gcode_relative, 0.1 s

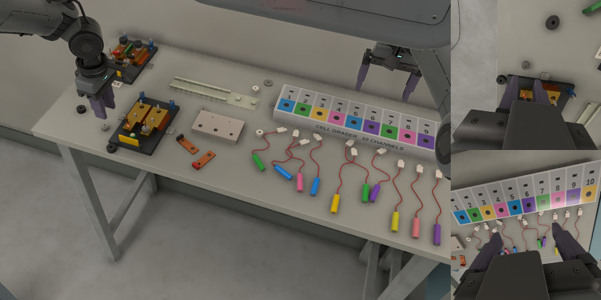R 367 -154 185, 0 0 -100, 0 -100 0, 94. L 173 475 78, 0 0 -100, 100 -3 0, 29. Base. Camera -435 -39 819, 61 20 -77, 33 -94 2

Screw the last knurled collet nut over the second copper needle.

T2 G91 G1 X-0.2 Y2.3 Z-3.7 A0.2 B-0.5 C10.1 S29.2
